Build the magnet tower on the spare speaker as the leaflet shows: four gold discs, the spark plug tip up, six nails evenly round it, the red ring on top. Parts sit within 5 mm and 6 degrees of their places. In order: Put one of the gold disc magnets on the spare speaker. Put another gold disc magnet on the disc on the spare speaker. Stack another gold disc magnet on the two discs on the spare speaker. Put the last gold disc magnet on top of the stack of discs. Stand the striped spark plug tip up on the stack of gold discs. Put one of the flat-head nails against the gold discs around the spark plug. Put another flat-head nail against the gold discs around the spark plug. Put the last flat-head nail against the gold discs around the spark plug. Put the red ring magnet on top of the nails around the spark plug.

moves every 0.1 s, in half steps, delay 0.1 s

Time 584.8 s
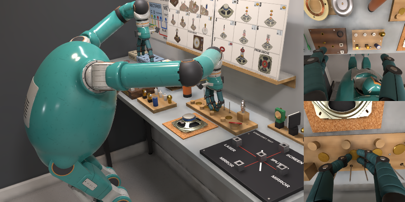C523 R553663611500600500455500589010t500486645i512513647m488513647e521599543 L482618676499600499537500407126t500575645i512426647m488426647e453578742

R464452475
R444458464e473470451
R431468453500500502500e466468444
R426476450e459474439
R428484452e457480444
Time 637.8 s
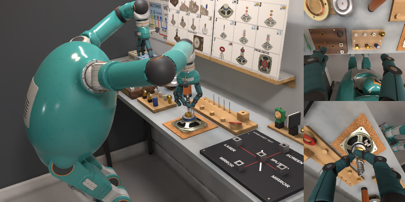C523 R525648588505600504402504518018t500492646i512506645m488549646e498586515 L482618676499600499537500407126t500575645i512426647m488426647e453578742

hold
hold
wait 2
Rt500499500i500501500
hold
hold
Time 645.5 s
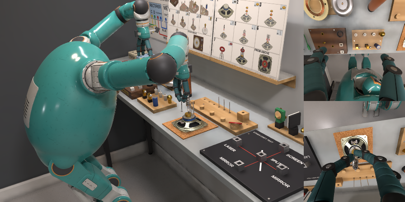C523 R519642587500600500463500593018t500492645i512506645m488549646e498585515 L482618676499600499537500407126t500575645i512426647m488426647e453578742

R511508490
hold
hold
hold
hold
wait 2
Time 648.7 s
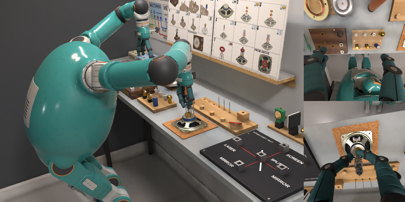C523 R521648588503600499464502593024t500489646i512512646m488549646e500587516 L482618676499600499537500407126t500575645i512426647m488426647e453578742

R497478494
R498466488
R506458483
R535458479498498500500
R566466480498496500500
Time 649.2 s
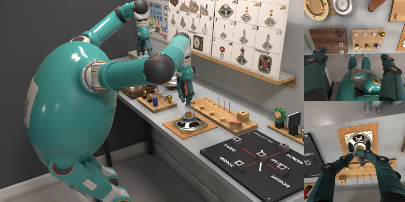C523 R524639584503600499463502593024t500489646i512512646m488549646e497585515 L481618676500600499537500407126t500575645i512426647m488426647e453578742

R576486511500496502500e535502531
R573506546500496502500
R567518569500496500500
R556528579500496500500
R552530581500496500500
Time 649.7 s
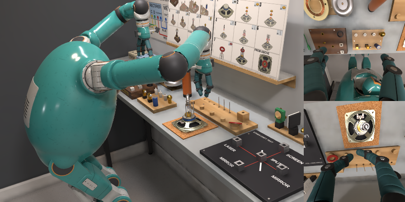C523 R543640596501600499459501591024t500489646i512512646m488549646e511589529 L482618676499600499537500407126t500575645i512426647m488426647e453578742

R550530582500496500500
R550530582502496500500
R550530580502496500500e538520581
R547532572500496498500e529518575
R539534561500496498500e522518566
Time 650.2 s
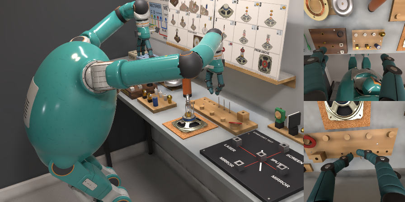C523 R557648618500600499456500590024t500489646i512512646m488549646e524595552 L482618676499600500537500407126t500575645i512426647m488426647e453578742

R521540535
R508542513
R502536502
R500524500502500500500
R500514500
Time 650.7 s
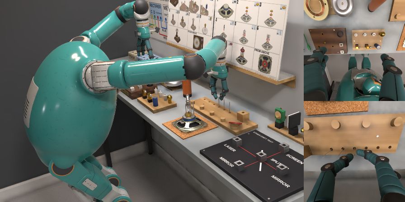C523 R560658623500600500455500589024t500489646i512512646m488549646e526600557 L482618676499600499537500407126t500575645i512426647m488426647e453578742

R500504500
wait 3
Rt500504499i500497499
hold
Rt500503499
Ri500498499
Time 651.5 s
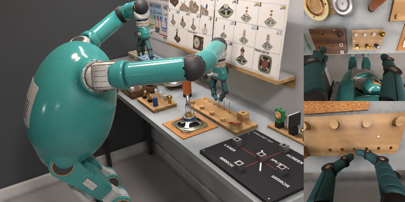C523 R560659623500600500455500589020t500492645i512510646m488549646e525600556 L482618676499600499537500407126t500575645i512426647m488426647e453578742

Ri500498500
Ri500498500
hold
Ri500498499
Ri500497499
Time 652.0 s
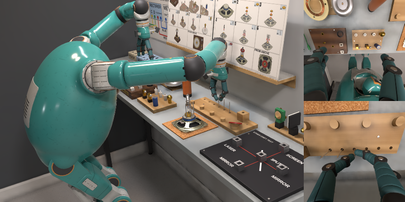C523 R560659623500600500455500589019t500493645i512508645m488549646e525600556 L482618676499600499537500407126t500575645i512426647m488426647e453578742

hold
hold
hold
R500498500
R500490500
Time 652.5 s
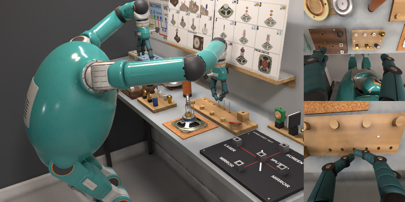C523 R560659623500600500455500589018t500492645i512507645m488549646e525600556 L482618676499600499537500407126t500575645i512426647m488426647e453578742

R500482500
R500478500
R500474500
R493464497500502500500
R485456494500506500500
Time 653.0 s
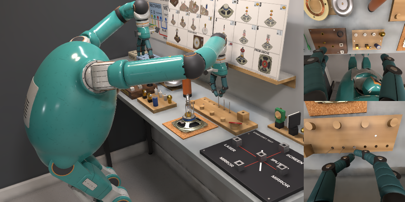C523 R559652622500600500456500590018t500492645i512507645m488549646e525597556 L482618676499600499537500407126t500575645i512426647m488426647e453578742

R470460488500516500500
R457472482500528500500e490478471
R448482477500534500500e487480464
R444484476500536500500e484480462
R442484474500536502500
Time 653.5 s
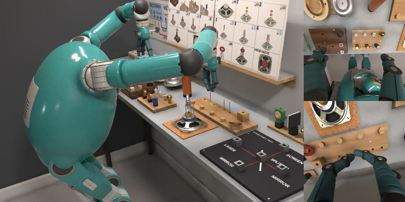C523 R547644617501600500479500598018t500492645i512507645m488549646e522592547 L482618676499600499537500407126t500575645i512426647m488426647e453579742

R442484474500534502500
R440486474498534502500
R442486474498536502500
R442486474500536500500
R444486474500534500500
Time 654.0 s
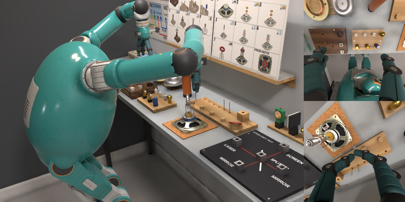C523 R531640610501600500513500599018t500492645i512507645m488549646e516588537 L482618676499600499537500407126t500575645i512426647m488426647e453578742

R449492469500534502500
R456498464500536502500
R463506457500536502500
R471510452500534502500
R478516449500532500500
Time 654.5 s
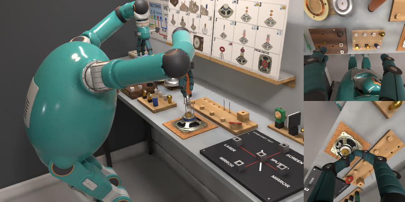C523 R519640600500600500545499589018t500492645i512507645m488549646e508586526 L482618676499600499537500407126t500575645i512426647m488426647e453578742

R485518450498530500500
R490516461498524502500
R494510475500516502500
hold
R500500498
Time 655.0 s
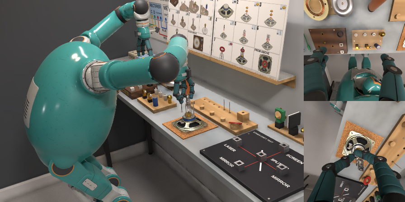C523 R517643591500600500561500579018t500492645i512507645m488549646e501585518 L482618676499600499537500407126t500575645i512426647m488426647e453578742

R500500500
hold
hold
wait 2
R504512499498500498500
R508522501495500497500
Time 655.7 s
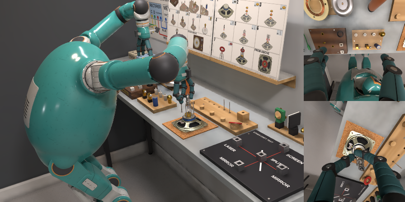C523 R517644591500600500561500579018t500492645i512507645m488549646e501585518 L482618676499600499537500407126t500575645i512426647m488426647e453578742

R508520501
R506516499
R504510499
R502506500
hold
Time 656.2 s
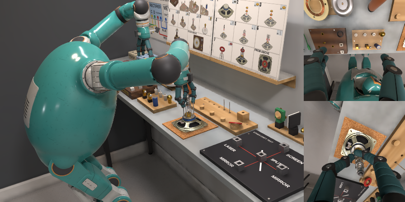C523 R519648590501600498561501579018t500492645i512507645m488549646e502587519 L482618676499600499537500407126t500575645i512426647m488426647e453578742

hold
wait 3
Rt500498500i500501500
hold
hold
Rt500498501i500501500
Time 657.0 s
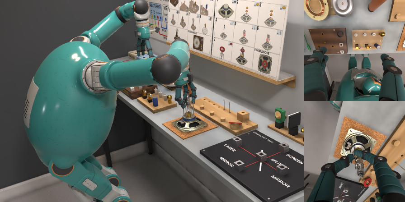C523 R519648590501600498561501579020t500491645i512507645m488549646e502587519 L482618676499600499537500407126t500575645i512426647m488426647e453578742

Ri500502501
Ri500502501
Ri500502501
Ri500502501
hold
Ri500502500
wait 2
R498488500i500502501
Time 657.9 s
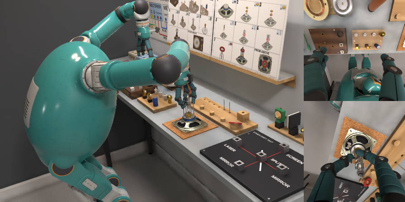C523 R519648590501600498561501579023t500489646i512511646m488549646e502587519 L482618676499600499537500407126t500575645i512426647m488426647e453578742

R494476501
R491468505500498500500
R490466514500492500500i500501500e506486511
R499478535500482500500
R514492553500472500500
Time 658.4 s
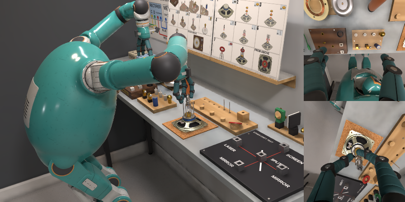C523 R517641593502600499557500582024t500489646i512513647m488549646e504584522 L482618676499600499537500407126t500575645i512426647m488426647e453578742

R526500555500466502500
R533502550500464502500
R540506541500464500500
R549510531502464500500
R558512522502464500500
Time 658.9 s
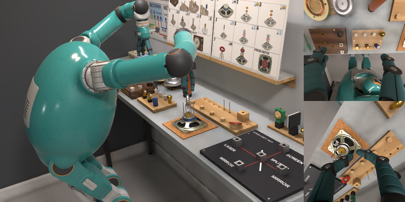C523 R526642606501600499528501596024t500489646i512513647m488549646e515588534 L482618676499600499537500407126t500575645i512426647m488426647e453578742

R563514517500464500500
R565514515500464500500e518510526
R565514513500464500500e514508524
R566512513502464498500
R564514511502464500500
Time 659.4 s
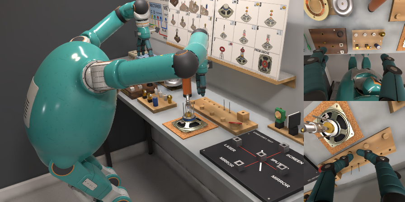C523 R543645610500600499493501600024t500489646i512513647m488549646e519592541 L482618676500600499537500407126t500575645i512426647m488426647e453578742

R565514513500464500500
R565512513500464498500
R560516511500464500500
R552522511500468500500
R533534507500480498500
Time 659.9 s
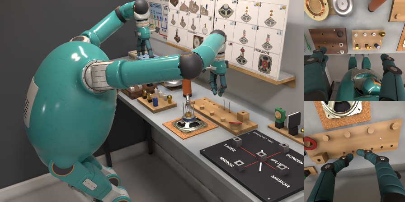C523 R561649614499600500460500592024t500489646i512513647m488549646e524597551 L482618676499600499537500407126t500575645i512426647m488426647e453578742

R516542502
R506538499
R500526500e500504498
R498512502
R500502500
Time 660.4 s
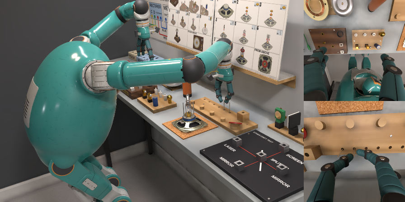C523 R564658614500600500455500589024t500489646i512513647m488549646e524599551 L482618676499600499537500407126t500575645i512426647m488426647e453578742

hold
hold
hold
Rt500504499i500497499
hold
Rt500503499
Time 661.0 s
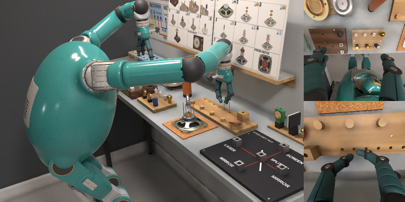C523 R564658614500600500455500589021t500491645i512511646m488549646e524600551 L482618676499600499537500407126t500575645i512426647m488426647e453578742

Ri500497499
hold
hold
Ri500498500
hold
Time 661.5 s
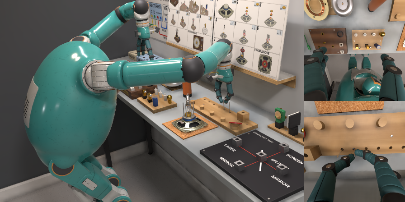C523 R564658614500600500455500589019t500493645i512509645m488549646e524600551 L482618676499600499537500407126t500575645i512426647m488426647e453578742

Ri500498500
Ri500497499
hold
Ri500497499
hold
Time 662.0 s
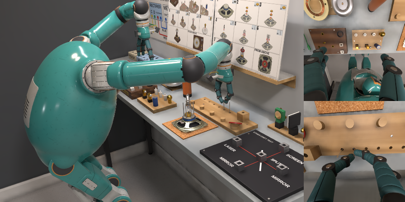C523 R564658614500600500455500589018t500492645i512507645m488549646e524600551 L482618676499600499537500407126t500575645i512426647m488426647e453578742

hold
R500498500i500498499
R500490500
R500482500
R500478500
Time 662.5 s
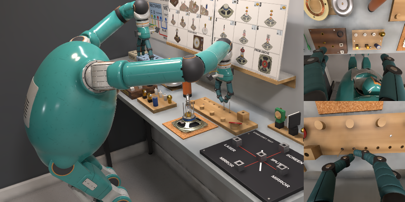C523 R564656614500600500455500589018t500492645i512506645m488549646e524599551 L482618676499600499537500407126t500575645i512426647m488426647e453578742

R500474500
R494464499500498500500
R485458496500494502500
R472468490500482502500
R460482486500470500500
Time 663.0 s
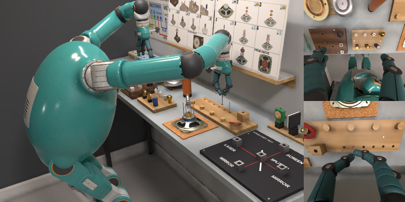C523 R561647613500600500449500586018t500492645i512506645m488549646e523595549 L482618676499600499537500407126t500575645i512426647m488426647e453578742

R451490483500466500500
R447494481500464500500
R447496481500464502500
R447496481500464502500e483488466
R447496481500464502500e481484466
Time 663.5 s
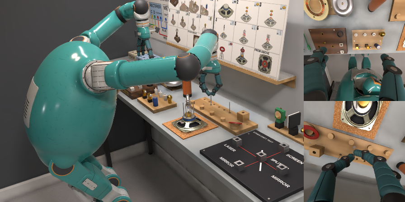C523 R546646608500600500423500564018t500492645i512506645m488549646e518593539 L482618676499600499537500407126t500575645i512426647m488426647e453578742

R445496482500464502500
R445496482500464500500
R447496481500466500500
R447494481500466502500
R447496481500464502500
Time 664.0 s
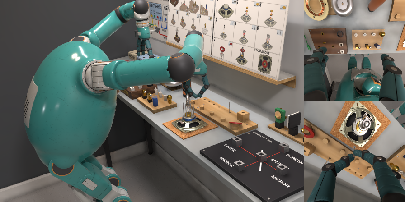C523 R531644603501600500406500535018t500492645i512506645m488549646e513590531 L482618676499600499537500407126t500575645i512426647m488426647e453578742

R447496481500464502500
R449496483498468502500
R460498488498474500500
R475498492500482500500
R489498495
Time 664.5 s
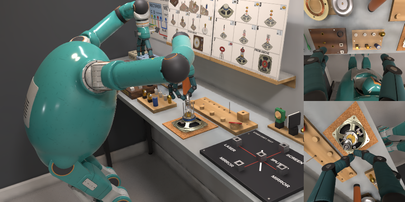C523 R519644599501600500400501508018t500492645i512506645m488549646e509589525 L482618676499600499537500407126t500575645i512426647m488426647e453578742

R498500498500498502500
hold
R500500500
hold
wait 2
R503510495502500498500
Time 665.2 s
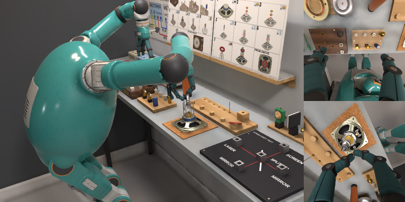C523 R519644599500600500400500507018t500492645i512506645m488549646e509589525 L482618676499600499537500407126t500575645i512426647m488426647e453578742

R505518489504500497500
R503518490
R503514493
R502510498
R502506498
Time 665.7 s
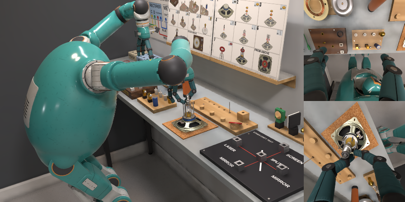C523 R520647597501600502400501507018t500492645i512506645m488549646e507590523 L482618676499600499537500407126t500575645i512426647m488426647e453578742

hold
hold
hold
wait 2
Rt500499500i500501500
hold
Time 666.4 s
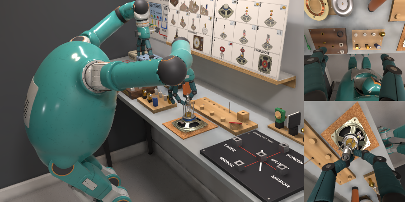C523 R520648597501600502400501507018t500492645i512506645m488549646e507590522 L482618676499600499537500407126t500575645i512426647m488426647e453578742

hold
Rt500499500i500501500
Ri500501500
hold
Ri500502500
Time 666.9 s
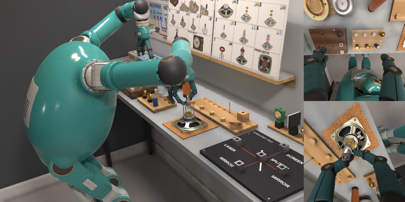C523 R520648597501600502400501507020t500490645i512507645m488549646e507590522 L482618676499600499537500407126t500575645i512426647m488426647e453578742

Rt500499500i500502501
Ri500502501
Ri500502501
Ri500502501
hold
R500498500i500503500
R498488502i500502500
R497478507
R500470512500502500500
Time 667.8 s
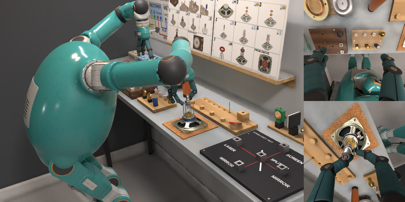C523 R520646597501600502400501507024t500489645i512512646m488549646e507589523 L482618676499600499537500407126t500575645i512426647m488426647e453578742

R507468517500508500500
R528484514500520500500
R550502509500530500500e512502514
R560510508500536500500e515506518
R562510509500538500500e517508522
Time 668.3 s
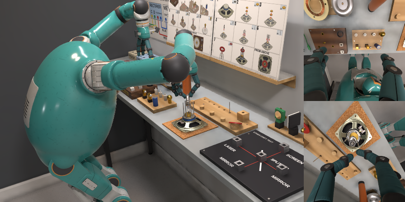C523 R527642601501600502403501525024t500489645i512512646m488549646e511589528 L482618676499600499537500407126t500575645i512426647m488426647e453578742

R562514509498538500500e517506522
R564512507498536500500e518508524
R564512507500536500500
R562512509500538498500
R562510509500538498500
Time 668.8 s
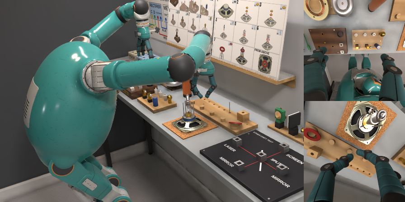C523 R545645603500600501418500557024t500489645i512512646m488549646e516592535 L482618676499600499537500407126t500575645i512426647m488426647e453578742

R562512507500538500500
R564512507500538500500
R562512507498536498500
R558514508498536498500
R551520507500534498500
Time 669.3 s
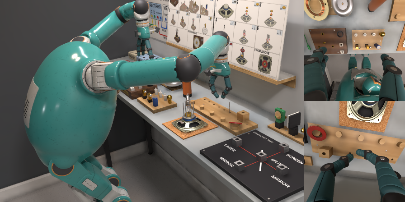C523 R562648605500600500444500583024t500489645i512512646m488549646e521596544 L482618676499600499537500407126t500575645i512426647m488426647e453578742

R535532505500522500500
R518542501
R506538501e500510500
R500528500
hold
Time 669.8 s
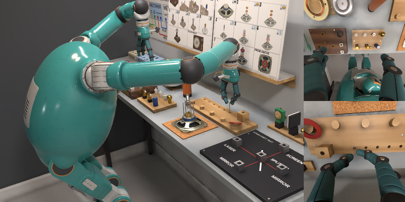C523 R569657606499600500455500589024t500489645i512512646m488549646e523599547 L482618676499600499537500407126t500575645i512426647m488426647e453578742

hold
R500500500
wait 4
Rt500502500i500498500
hold
hold
Rt500502499i500497499
Ri500497499
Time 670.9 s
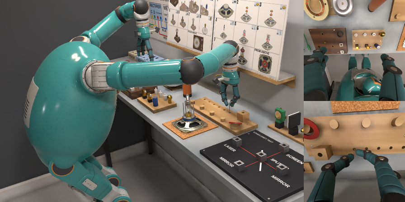C523 R568658606500600500455500589021t500491645i512511646m488549646e523600547 L482618676499600499537500407126t500575645i512426647m488426647e453578742

Rt500501500i500497499
hold
Ri500498499
Ri500498499
Ri500498499
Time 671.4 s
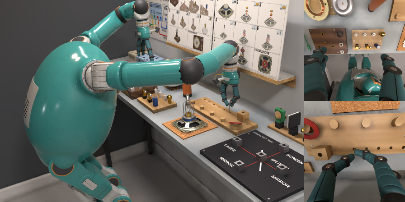C523 R568658606500600500455500589019t500492645i512508645m488549646e523600547 L482618676499600499537500407126t500575645i512426647m488426647e453578742

hold
hold
Ri500499500
hold
R500492500
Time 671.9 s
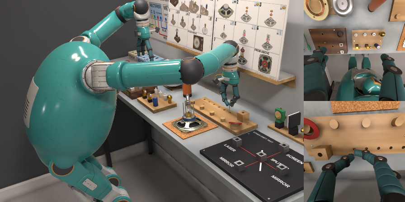C523 R568658606500600500455500589018t500492645i512507645m488549646e523600547 L482618676499600499537500407126t500575645i512426647m488426647e453578742

R500482500
R500478500t500501500
R500476500
R494464499
R483456496t500501499
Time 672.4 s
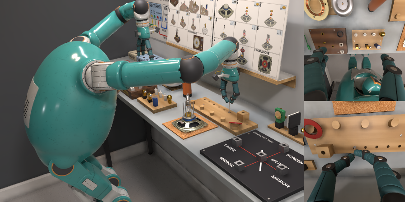C523 R568653606500600500455500589018t500492645i512507645m488549646e522597547 L482618676499600499537500407126t500575645i512426647m488426647e453578742

R454464492500498500500t500500499
R428476488500494500500
R411484485500494500500t500499500e472478447
R405488483500494500500
R407492483500494502500t500501500i500498500
